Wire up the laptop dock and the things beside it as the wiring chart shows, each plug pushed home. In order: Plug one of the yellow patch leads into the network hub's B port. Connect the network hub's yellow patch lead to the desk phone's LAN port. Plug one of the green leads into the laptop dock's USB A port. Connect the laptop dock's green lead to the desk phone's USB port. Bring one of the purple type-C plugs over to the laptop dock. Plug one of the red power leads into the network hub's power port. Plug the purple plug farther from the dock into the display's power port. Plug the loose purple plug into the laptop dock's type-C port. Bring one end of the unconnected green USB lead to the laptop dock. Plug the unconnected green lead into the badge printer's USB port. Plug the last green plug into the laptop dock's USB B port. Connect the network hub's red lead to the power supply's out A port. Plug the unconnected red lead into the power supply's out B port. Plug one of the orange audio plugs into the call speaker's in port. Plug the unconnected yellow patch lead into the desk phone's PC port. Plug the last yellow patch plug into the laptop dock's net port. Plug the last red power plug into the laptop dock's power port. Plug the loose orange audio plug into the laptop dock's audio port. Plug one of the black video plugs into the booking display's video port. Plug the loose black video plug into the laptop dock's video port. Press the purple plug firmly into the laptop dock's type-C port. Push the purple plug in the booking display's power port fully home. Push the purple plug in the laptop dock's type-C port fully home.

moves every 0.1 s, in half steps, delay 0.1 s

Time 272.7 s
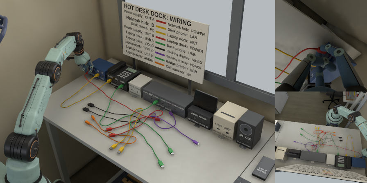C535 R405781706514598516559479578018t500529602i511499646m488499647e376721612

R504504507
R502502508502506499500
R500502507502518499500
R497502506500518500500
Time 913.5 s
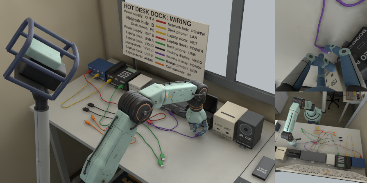C535 R550786563501600500576499565028t500528602i516510646m484509646e484701510

hold
R500502500500500500500
hold
R500500500
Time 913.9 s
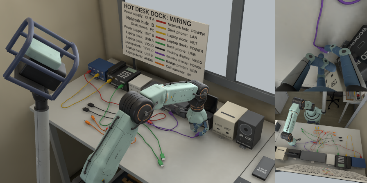C535 R551787563501600500576499565028t500528602i516510646m484509646e485702510

hold
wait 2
R500502500
R500506500
R501508502
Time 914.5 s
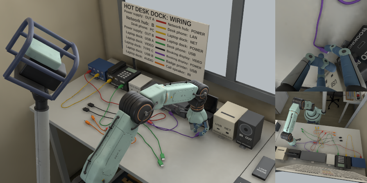C535 R551787563501600500576499565028t500528602i516510646m484509646e485702510

R501506502
R500504500
hold
R500502500
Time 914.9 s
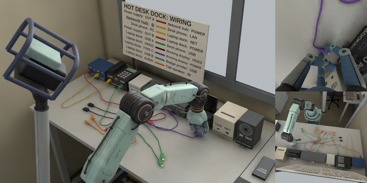C535 R551788563501600500576499565028t500528602i516510646m484509646e485703511

R500504500
R500504500
hold
R500500500
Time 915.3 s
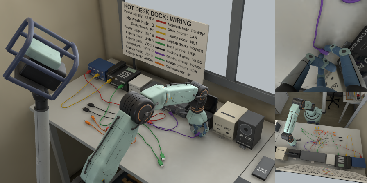C535 R551789563501600500576499565028t500528602i516510646m484509646e485703511

Ri501499501
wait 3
Ri501500500
hold
R500500500i501501500
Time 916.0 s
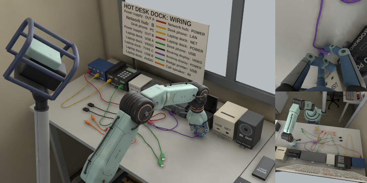C535 R551789563501600500576499565028t500528602i516509647m484509646e485703511

Ri501501500
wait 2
R502498499i499500500
hold
R500498500
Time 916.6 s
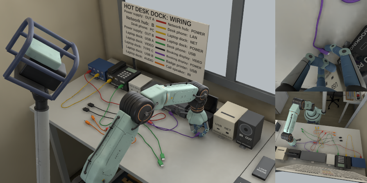C535 R551789563501600500576499565028t500528602i517510647m484509646e486703511

hold
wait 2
Ri494496500m504497500
hold
hold
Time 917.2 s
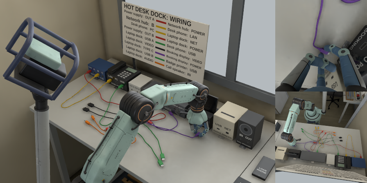C535 R551788563501600500576499565025t500528602i514508647m485508646e485702511

Ri496498499m503499500
Ri495498499m505499500
Ri493497498m506499500
Ri491497497m508500499
Ri490497496m509500497
Ri489497494m510500495
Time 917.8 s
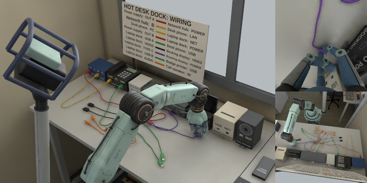C535 R551788563501600500576499565021t500528602i511506648m487506648e485702511

Ri489497493m510501493
hold
hold
hold
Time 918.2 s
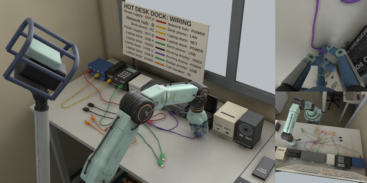C535 R551788563501600500576499565020t500528602i510504646m487507646e485702511

hold
hold
Ri509505500m494503500
Ri511506498m490506499
